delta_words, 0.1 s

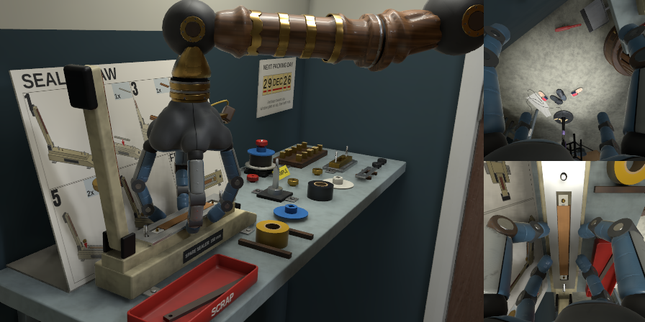R -72 296 756, 0 100 0, 25 0 -97, 65, tips 0 -43 178, 40 1 178, 1 41 178, -43 0 178. L -305 80 394, 0 100 0, 30 0 95, 195, tips 0 110 179, 110 0 179, 0 -110 179, -110 0 179. Base. Camera 365, 1 26 96, 100 -5 0

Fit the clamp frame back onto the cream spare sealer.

R left 1 down 1 tipaway 0 close 15t500508497i488491495m491489496r512508496 L tipaway 0 B500500500
